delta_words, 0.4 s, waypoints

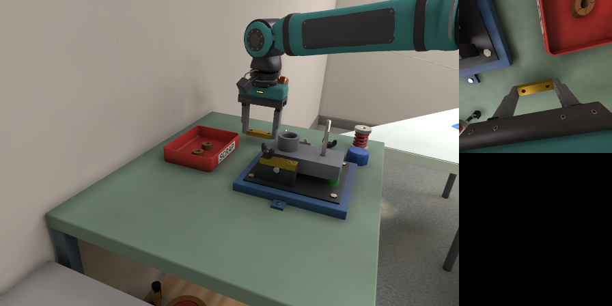R 89 311 789, 0 100 0, -91 0 40, 68. Camera 1190, 2 43 90, 100 -4 0

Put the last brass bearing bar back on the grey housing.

R right 47 up 86 near 94 tipaway 0 close 12
